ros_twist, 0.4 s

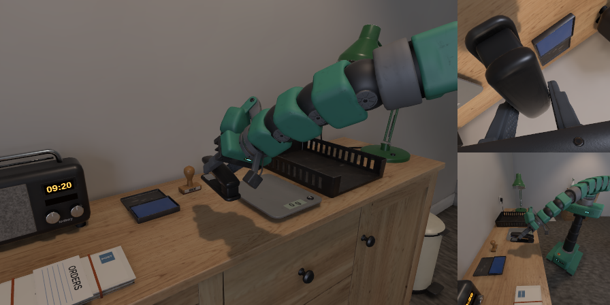R 867 -140 131, 68 -39 -62, 70 60 39, 36. Camera 718 493 388, 18 -93 -32, -98 -18 -1

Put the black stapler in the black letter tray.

twist: {linear: {x: -0.102, y: -0.160, z: 0.001}, angular: {x: -0.01, y: -0.01, z: -0.18}}
gripper: {position: 0.026}
